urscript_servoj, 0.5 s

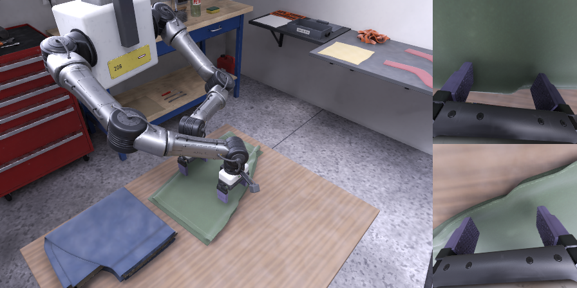R joints 74 15 -98 59 83 -72 -126, 632 -104 41, 0 -1 -100, -14 -99 1, 94. L joints 53 5 -79 87 53 -95 69, 440 -78 37, -1 0 -100, -14 -99 0, 94. Torso joints 364. Base. Camera 976 -707 822, -43 63 -64, 82 57 0
servoj([1.2960, 0.2661, -1.7079, 1.0277, 1.4407, -1.2614, -2.2041]) # right
rq_move(0) # right
servoj([0.9311, 0.0829, -1.3751, 1.5230, 0.9326, -1.6512, 1.2100]) # left
rq_move(0) # left
set_torso([0.364])
set_base([0.000, 0.000, 0.0000])

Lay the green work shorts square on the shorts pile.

servoj([1.2875, 0.2638, -1.7082, 1.0203, 1.4365, -1.2545, -2.2053]) # right
servoj([0.9272, 0.0825, -1.3773, 1.5171, 0.9282, -1.6451, 1.2061]) # left
set_base([0.000, 0.000, 0.0002])
